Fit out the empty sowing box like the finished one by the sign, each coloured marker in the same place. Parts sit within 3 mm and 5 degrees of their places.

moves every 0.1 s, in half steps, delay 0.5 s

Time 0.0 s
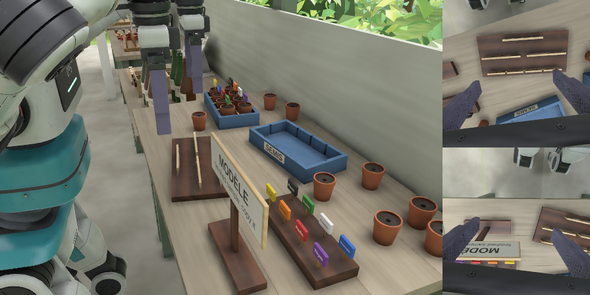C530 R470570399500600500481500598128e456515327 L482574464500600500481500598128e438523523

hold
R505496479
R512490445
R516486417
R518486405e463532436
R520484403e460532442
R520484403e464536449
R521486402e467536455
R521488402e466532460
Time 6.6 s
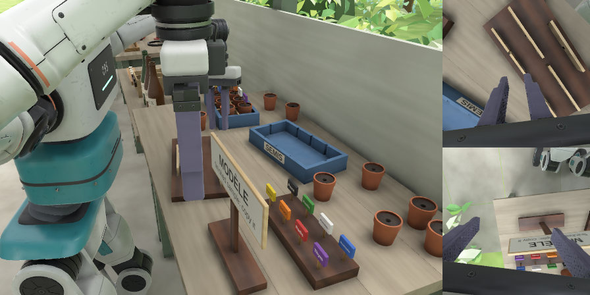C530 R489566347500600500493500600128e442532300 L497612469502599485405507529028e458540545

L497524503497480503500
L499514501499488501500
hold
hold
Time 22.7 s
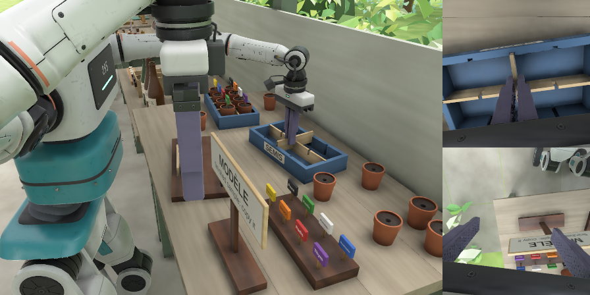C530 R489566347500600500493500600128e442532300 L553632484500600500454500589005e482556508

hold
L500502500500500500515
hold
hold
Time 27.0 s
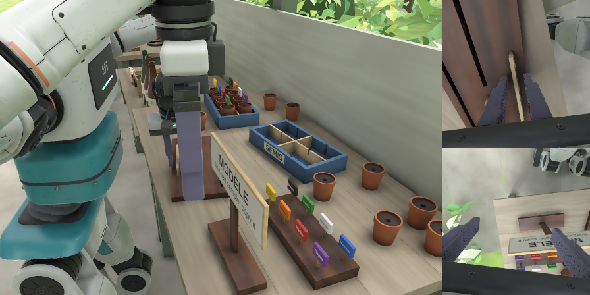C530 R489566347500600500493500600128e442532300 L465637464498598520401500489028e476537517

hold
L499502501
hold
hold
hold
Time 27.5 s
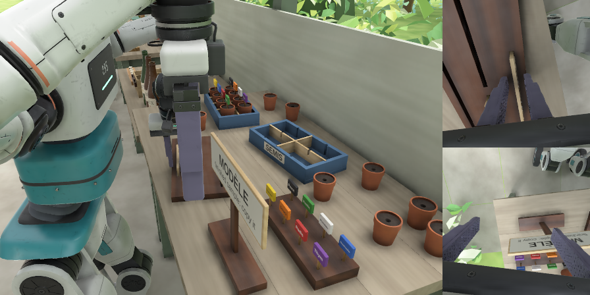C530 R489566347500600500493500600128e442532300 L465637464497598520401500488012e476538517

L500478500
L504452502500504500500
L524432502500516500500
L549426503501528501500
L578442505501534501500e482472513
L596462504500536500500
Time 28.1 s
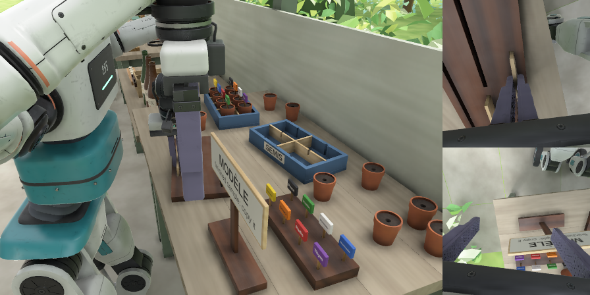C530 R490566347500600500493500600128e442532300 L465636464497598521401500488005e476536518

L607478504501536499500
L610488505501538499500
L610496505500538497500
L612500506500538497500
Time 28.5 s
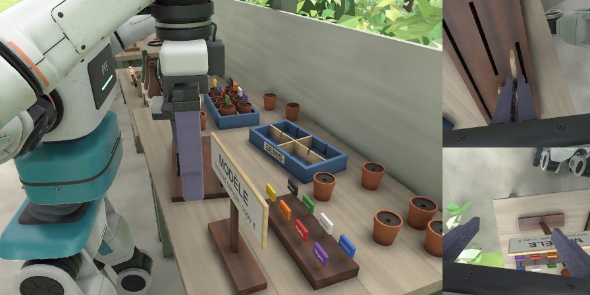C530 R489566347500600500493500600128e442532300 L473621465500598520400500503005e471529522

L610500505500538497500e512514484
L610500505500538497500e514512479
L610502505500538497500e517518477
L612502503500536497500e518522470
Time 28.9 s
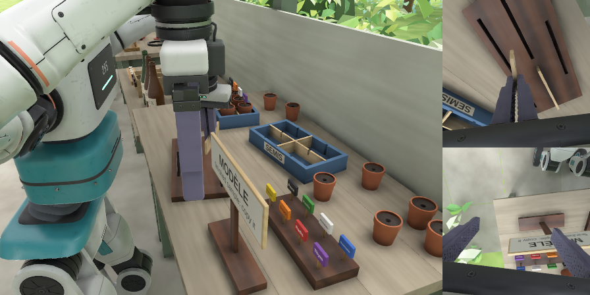C530 R490566347500600500493500600128e442532300 L497617466505598520405499531005e472532522

L612500503500536497500
L612500503500538497500
L610506502500538497500
L605512502500536497500
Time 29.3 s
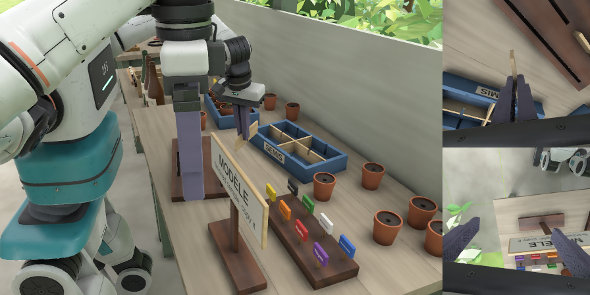C530 R489566347500600500493500600128e442532300 L521617468511598517418499557005e476536518

L582524501500530497500
L554532499500524497500
L528522498502514496500
hold
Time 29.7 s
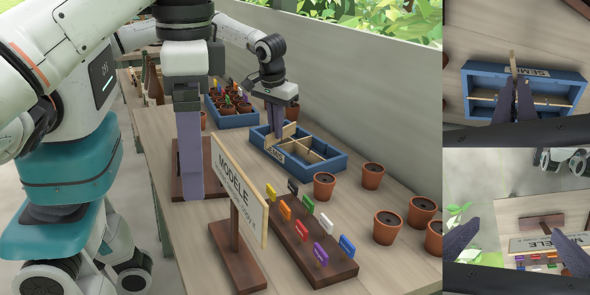C530 R489566347500600500493500600128e442532300 L546617469515598513437499577005e481543508

L501500499
hold
hold
L500506500502500493500
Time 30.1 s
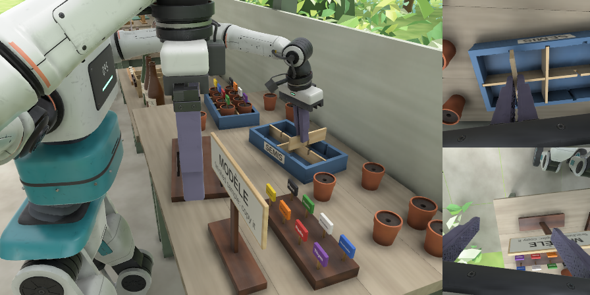C530 R490566347500600500493500600128e442532300 L561622469517598509454500589005e483550498

L500512500505500487500
L500514500505500490500
L499516499
L496512498499500501500
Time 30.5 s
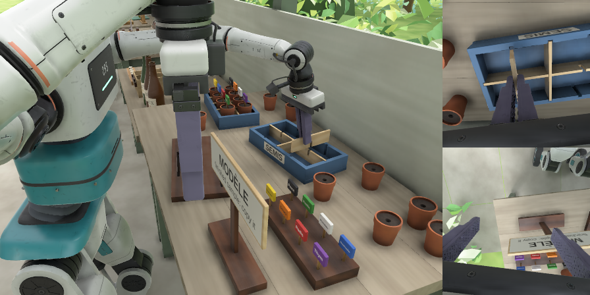C530 R490566347500600500493500600128e442532300 L562622469519598510455500589005e483550498

L494506497498500504500
L497502500497500508500
L500504500495500510500
L501506499495500507500
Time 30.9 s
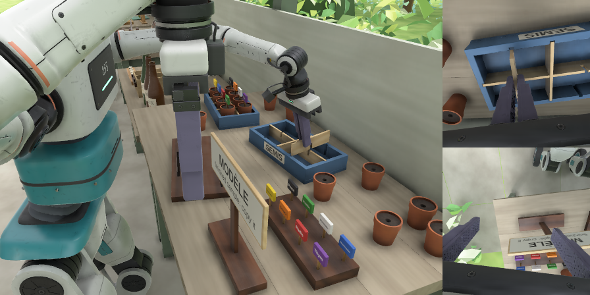C530 R489566347500600500493500600128e442532300 L562625469525596513455500589005e483549502

L503508500
L501512501
L501514501
L500510500
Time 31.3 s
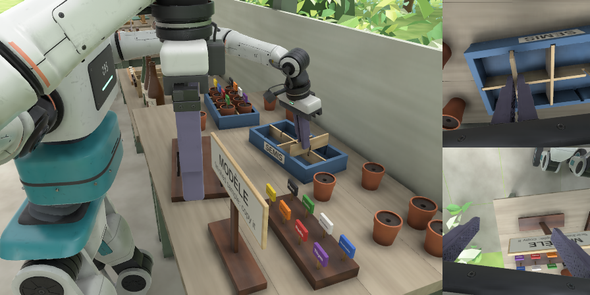C530 R490566347500600500493500600128e442532300 L561626469520598510454500589005e483551500

L500504500
hold
hold
L500502500
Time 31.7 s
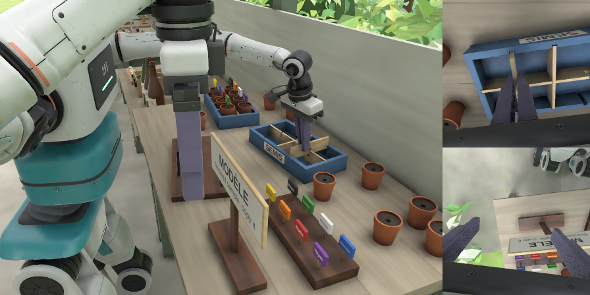C530 R489566347500600500493500600128e442532300 L561629469519598509455500589005e484553499

L500504500
L500506500
L500508500
L500514500
L500518500
L500520500
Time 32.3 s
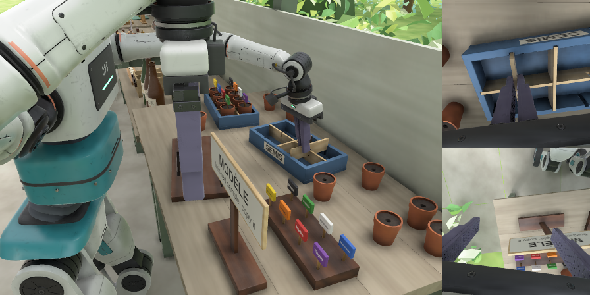C530 R489566347500600500493500600128e442532300 L561630469519598509455500589005e484553499

L500518500
L500510500
hold
hold
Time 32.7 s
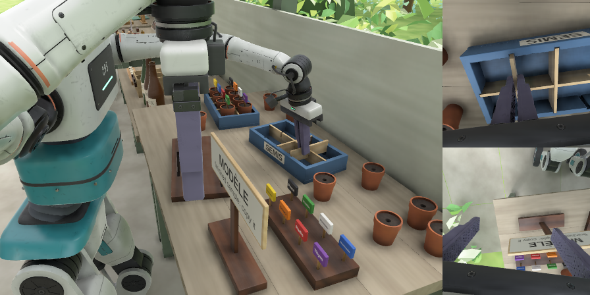C530 R489566347500600500493500600128e442532300 L561632469519598509455500589005e484555499

L500502500500500500515
hold
hold
hold
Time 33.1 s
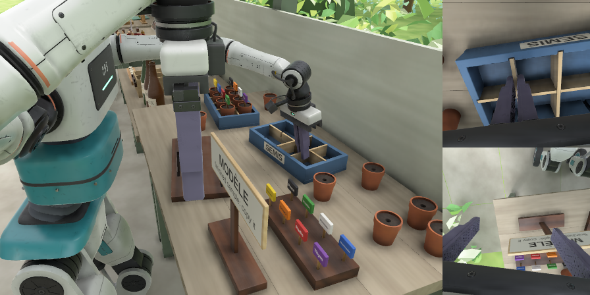C530 R489566347500600500493500600128e442532300 L561635469519598509454500589005e484556498

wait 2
L500484500
L500456500
L484444504500492500508
L454452509497478500500
L429470517494466500500
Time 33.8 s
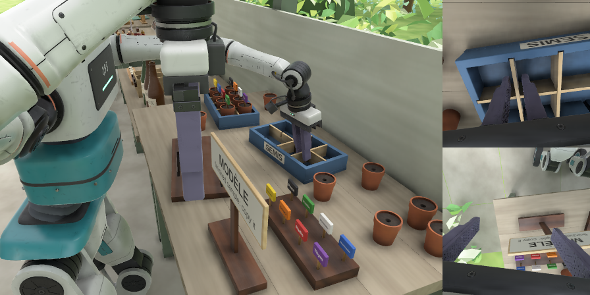C530 R489566347500600500493500600128e442532300 L561636469519598509454500589020e484556498

L416486521493462501500e473458577
L410496520491464502500e472470572
L409498519493464504500e469478567
L409498522493462504500
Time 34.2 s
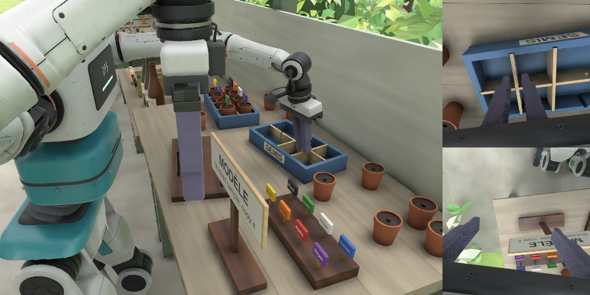C530 R490566347500600500493500600128e442532300 L559627469518598510450501587020e482549505

L407500520493462504500
L409500519494464505500
L409500519493464507500
L409498519493462507500
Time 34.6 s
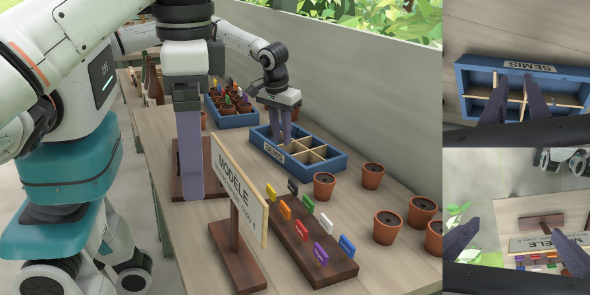C530 R489566347500600500493500600128e442532300 L540623474516598509429505570028e476542521

L409498519493462507500e460492548
L409500519493464507500e459492544
L407500520493464507500
L409500519493462507500
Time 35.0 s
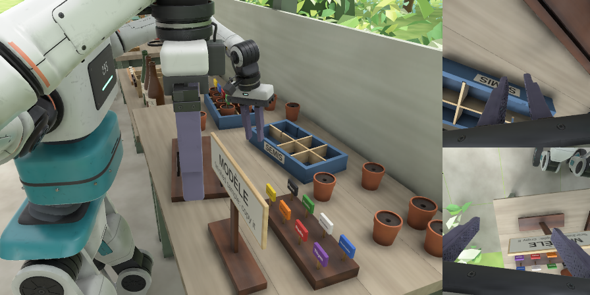C530 R489566347500600500493500600128e442532300 L520623478512599508412507547028e468539534

L409502519494462508500
L420510516494468508500
L442520510495474507500
L464518506497484506500
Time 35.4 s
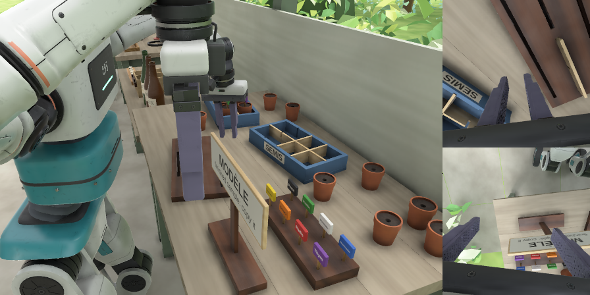C530 R489566347500600500493500600128e442532300 L499623482507600505402506520028e458538544

L486508502
hold
hold
hold
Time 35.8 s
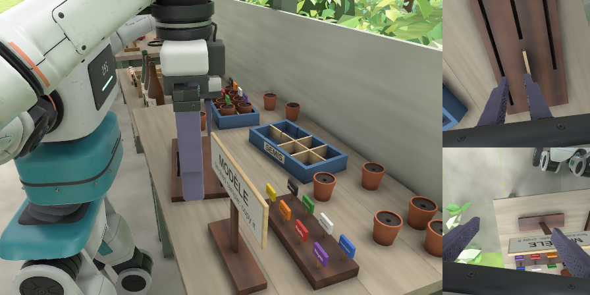C530 R489566347500600500493500600128e442532300 L481624486502600501400502494028e449541553

L500524500e507502496
L500548500
L500550500
L500540500
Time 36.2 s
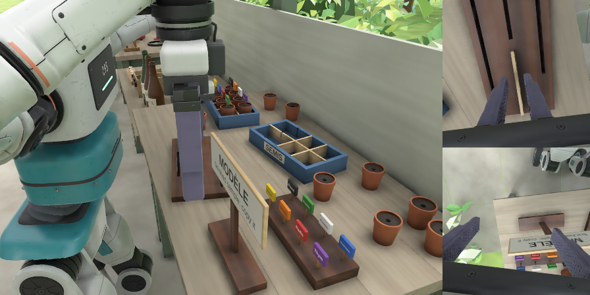C530 R489566347500600500493500600128e442532300 L478626486500600500401500489028e448542553

L500524500
L501510499
L501504501500498500500
hold
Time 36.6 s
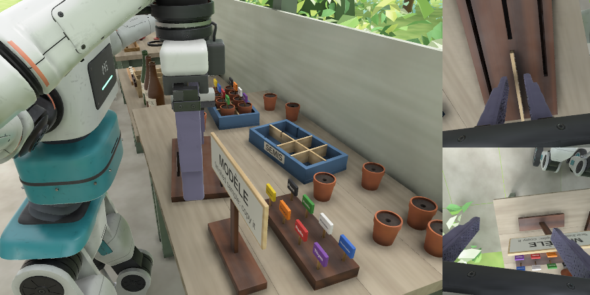C530 R490566347500600500493500600128e442532300 L478633486500600500401500489028e450544552

L500500500
L500498500500500500472
L500500500
hold
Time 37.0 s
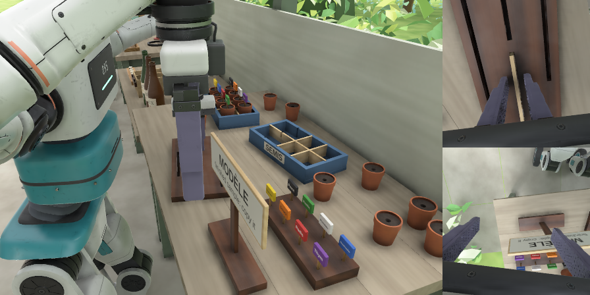C530 R489566347500600500493500600128e442532300 L478637486500600500401500489028e451546552

hold
hold
hold
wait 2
L500476500
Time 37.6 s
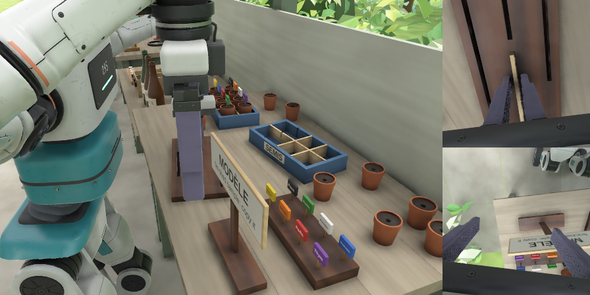C530 R489566347500600500493500600128e442532300 L478637486500600500401500488005e451546552

L503452500500504500500
L513440502500516500500
L527438505500528500500e493468495
L549446509500534500500e503474489
L566460513500536500500
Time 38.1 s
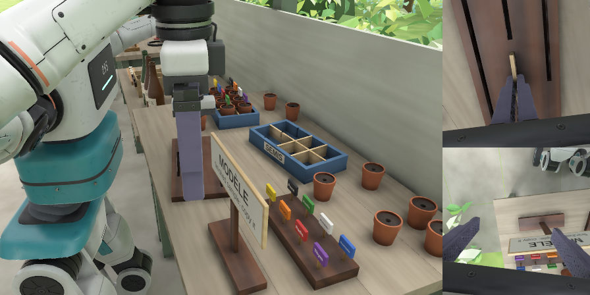C530 R490566347500600500493500600128e442532300 L478635486500600500401500488005e450545553

L574474516500536500500
L577484516501536499500
L579490515501538499500
L577494516501538499500
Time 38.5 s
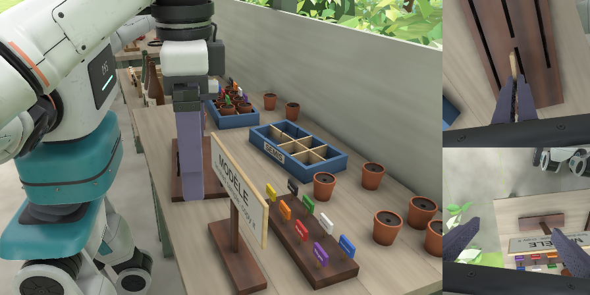C530 R489566347500600500493500600128e442532300 L484622487500600500400500507005e449540552

L580496516501536499500e529500476
L580500516501536499500e532500470
L580500516500536497500e532506470
L580500516500536497500e533508467
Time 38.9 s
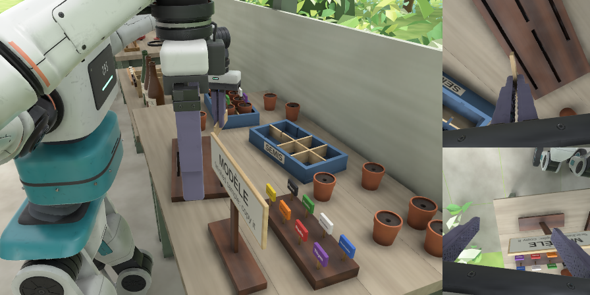C530 R489566347500600500493500600128e442532300 L501618491499600500406500535005e454540548

L579500517500538497500
L579504517501538499500
L580508516501536499500
L576514514501534499500
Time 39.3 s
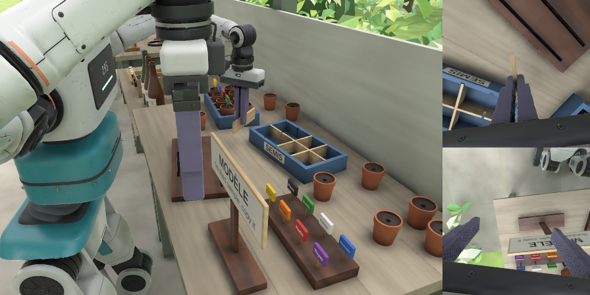C530 R490566347500600500493500600128e442532300 L519617495499600500420500560005e461541542

L556524511500530497500
L534528507500522497500
L515518505500512497500
L506506503501504499500
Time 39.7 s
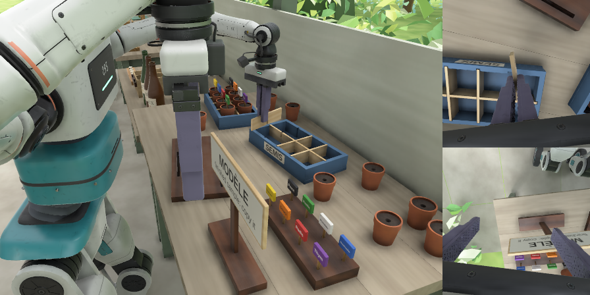C530 R489566347500600500493500600128e442532300 L537618498499600500440500580005e470544532

hold
hold
L500508500503500492500
L501514499506500486500
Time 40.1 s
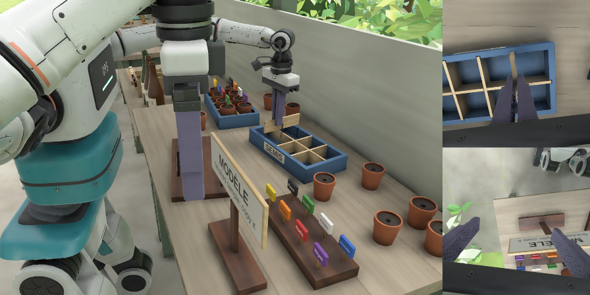C530 R490566347500600500493500600128e442532300 L545623500500600499454500589005e475548525

L500516500
L500516500500500497500
L497512500
L494504497500500503500
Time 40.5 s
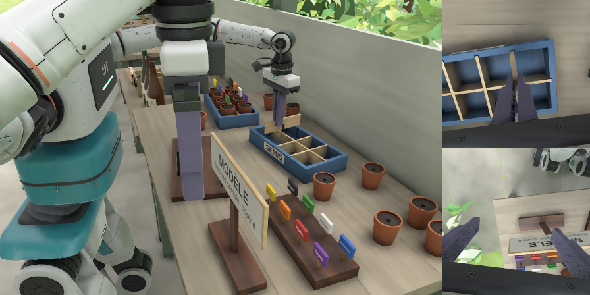C530 R490566347500600500493500600128e442532300 L545624500502600501455500589005e474548527

L497502500497500508500
L500504500495500510500
L503508500495500507500
L503508500
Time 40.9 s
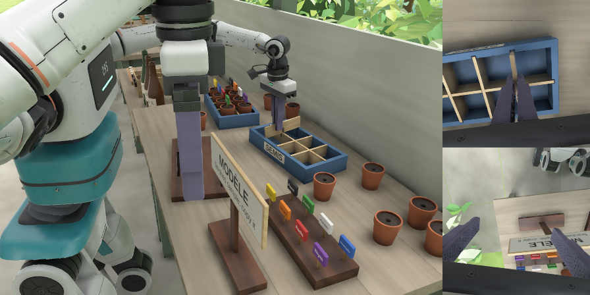C530 R490566347500600500493500600128e442532300 L545627500507600503455500589005e473549529

L501512499
L500514500
L500510500
hold
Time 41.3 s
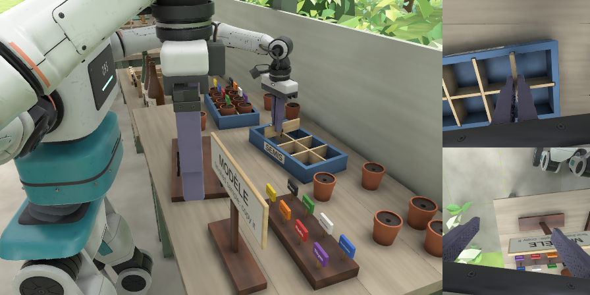C530 R490566347500600500493500600128e442532300 L545628500501600500454500589005e475550526

hold
hold
L500502500
L500506500
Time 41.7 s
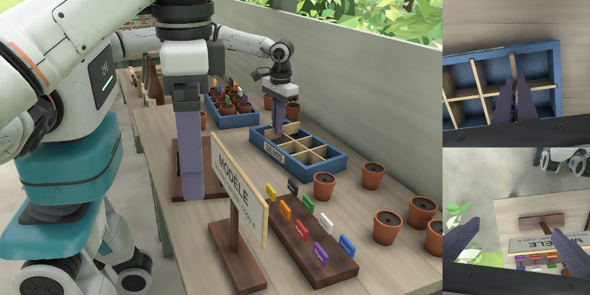C530 R490566347500600500493500600128e442532300 L545630500500600500454500589005e475552526

L500508500
L500508500
L500512500
L500516500
L501518501
L500518500
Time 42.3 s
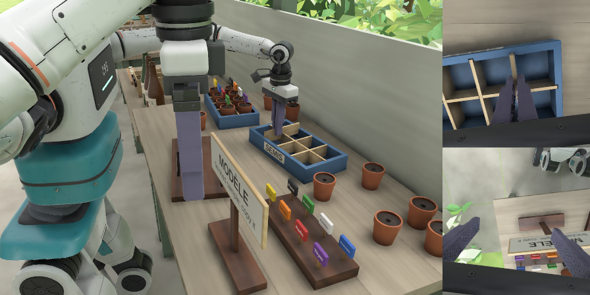C530 R489566347500600500493500600128e442532300 L545631500500600500454500589005e475552526

L500512500
hold
hold
L500504500500500500515
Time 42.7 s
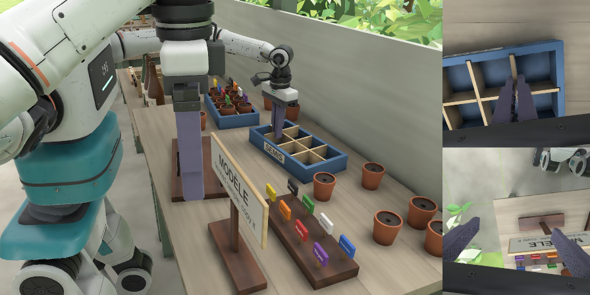C530 R489566347500600500493500600128e442532300 L545635500500600500454500589005e475554525

hold
hold
hold
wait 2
L500484500
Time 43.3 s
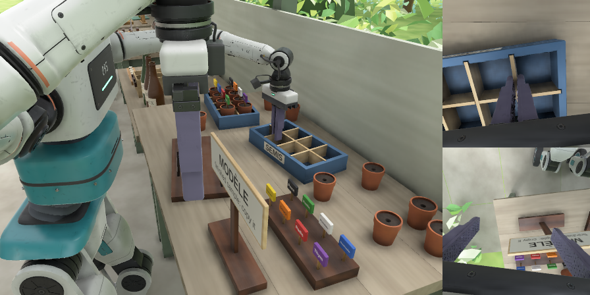C530 R489566347500600500493500600128e442532300 L545636500500600500454500589005e475555525

L501456499
L501432510501498499540
L502422528506494495540e485452516
L504428551509492492540
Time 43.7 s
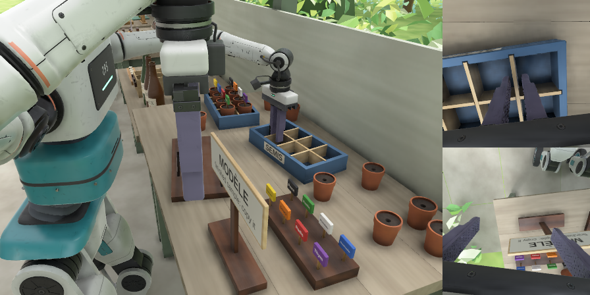C530 R489566347500600500493500600128e442532300 L545636500500600500455500589020e475555525

L505444574507492490540
L508464591507492490540
L506476598507492490529
L506484601507492490500
